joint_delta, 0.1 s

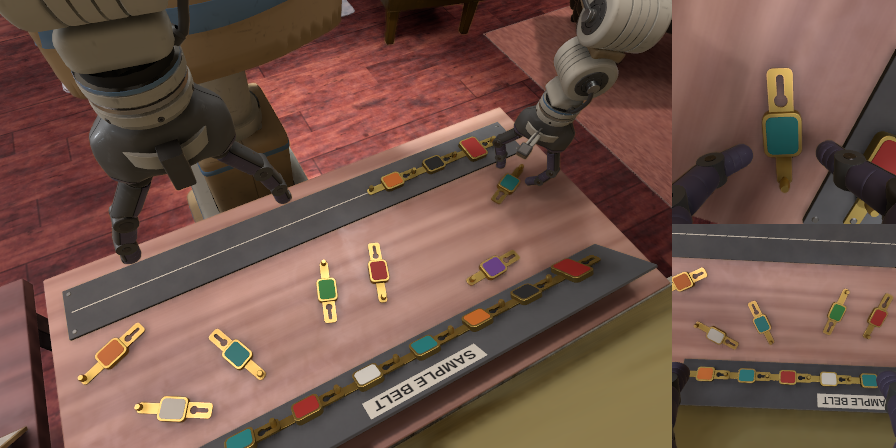R joints 130 2 -116 85 -69 41 82, 399 -93 323, 0 0 -100, 0 100 0, 126, tips 0 -74 146, 0 74 147. L joints 77 60 -99 89 -70 -7 142, 354 449 47, -2 1 -100, -91 -41 1, 44, tips 0 30 146, 0 -30 147. Torso joints 538. Base. Camera 624 -75 644, -45 23 -86, 44 90 1

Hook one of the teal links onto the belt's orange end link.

L489499499493516498492499t500501500i500500500 B500500500
